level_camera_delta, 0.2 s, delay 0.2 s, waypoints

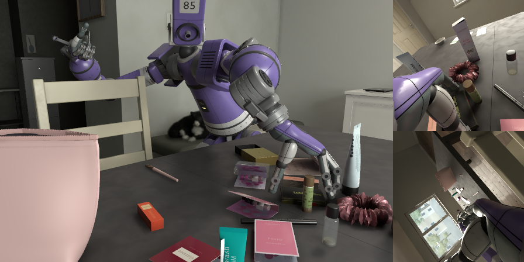R -392 -93 1127, 60 -60 -52, 16 74 -66, 79, tips 15 -1 124, 21 93 125, 4 94 125, -12 94 122. L 208 242 560, -1 99 -11, -98 1 20, 95, tips 15 9 124, 21 -98 126, 4 -103 125, -12 -104 122. Camera 268, 0 22 98, 100 0 0

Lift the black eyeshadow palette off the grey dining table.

R500501499501500501499t500500500i500501500m500501500r500501500 L500505500500500500499t500500500i500495499m500500500r500500500
